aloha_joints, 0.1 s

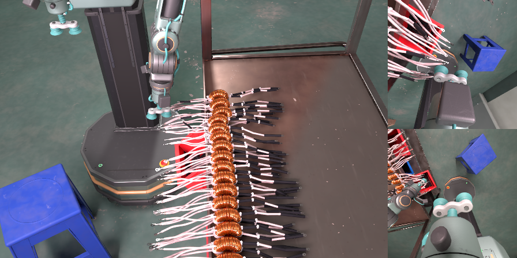R joints 151 -7 41 103 21 -48 24, 459 5 370, 0 0 -100, 0 -100 0, 40. L joints 116 14 13 117 8 6 14, 460 210 69, 12 -15 -98, 36 -92 19, 40. Torso joints 713. Camera 1309 352 847, -71 -3 -70, 0 100 -4
[2.021, 0.242, 0.225, 2.035, 0.140, 0.105, 0.250, 1.00, 2.636, -0.125, 0.717, 1.803, 0.360, -0.840, 0.419, 1.00, 0.713]

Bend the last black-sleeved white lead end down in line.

[2.052, 0.375, 0.202, 2.080, 0.017, 0.157, 0.124, 1.00, 2.637, -0.127, 0.717, 1.802, 0.360, -0.841, 0.420, 1.00, 0.713]
